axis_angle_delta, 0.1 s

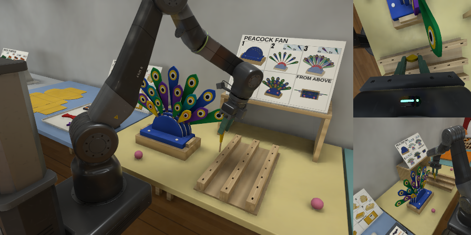R 467 -245 165, 0 27 -96, 99 -16 -5, 31. Base. Camera -319 -504 557, 79 47 -40, 53 -85 3

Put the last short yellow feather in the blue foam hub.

position: -2.2 3.4 0.7; rotation: 0.01 0.26 -0.96 14.0; gripper: 2.8
base: 0.0 0.0 0.0
